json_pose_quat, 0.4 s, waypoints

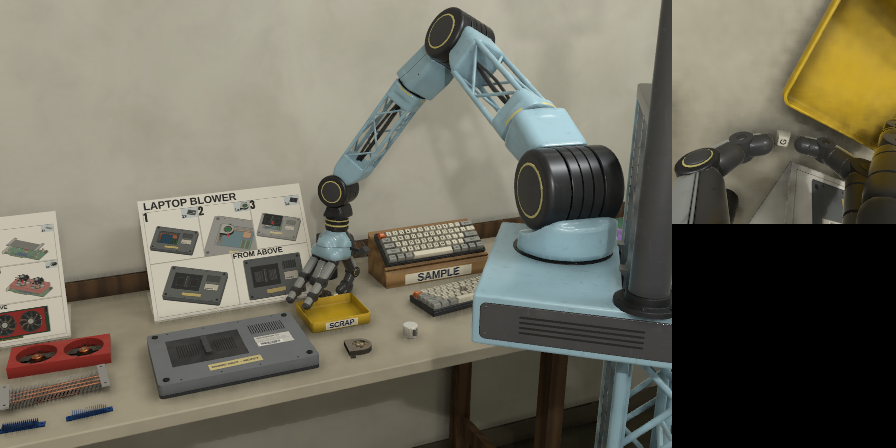R 614 -388 7, 4 9 -100, 41 91 10, 24, tips 0 -25 158, 30 125 157, 0 22 160, -30 123 159. Base. Camera 43 1181 744, 32 -90 -31, -94 -33 -2
{"arm": {"position": [0.614, -0.388, 0.007], "rotation": [0.011, 0.211, 0.976, 0.048], "gripper": 0.024, "thumb": [0.000, -0.025, 0.158], "index": [0.030, 0.125, 0.157], "middle": [0.000, 0.022, 0.160], "ring": [-0.030, 0.123, 0.159]}, "base": [0.000, 0.000, 0.000]}

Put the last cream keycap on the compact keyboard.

{"arm": {"position": [0.615, -0.388, 0.000], "rotation": [0.012, 0.211, 0.976, 0.047], "gripper": 0.022, "thumb": [0.000, -0.024, 0.158], "middle": [0.000, 0.020, 0.160], "ring": [-0.030, 0.125, 0.156]}}
